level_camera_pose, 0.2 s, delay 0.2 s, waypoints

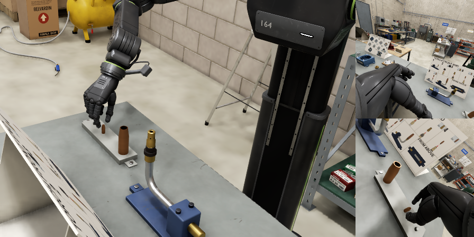R -145 522 874, 0 100 0, -52 0 -85, 12, tips 12 22 105, 13 56 105, 6 37 62, -8 34 55, -18 33 50. L 399 169 629, -75 63 18, 19 -6 98, 81, tips 13 10 103, 18 -89 104, 3 -89 105, -11 -90 102, -24 -88 86. Base. Camera 570, 4 49 87, 100 -9 0
R464630468500600500448500415012t500500500i500500500m500500500r500500500l500500500 L600542407425563518519494598081t500500500i500500500m500500500r500500500l500500500 B500500500

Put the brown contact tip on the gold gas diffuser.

R464634469500600500448500415011t500501500i501500500m500500499
